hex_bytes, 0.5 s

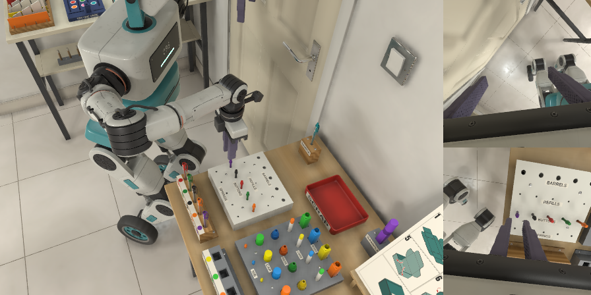R 24 902 701, -1 100 -1, 38 0 -93, 23. L 87 703 1182, 0 100 0, -32 0 -95, 128. Base. Camera 988, 0 78 62, 100 0 0

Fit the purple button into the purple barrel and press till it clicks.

8317F29E2800800800D13800800800800800800000800800800
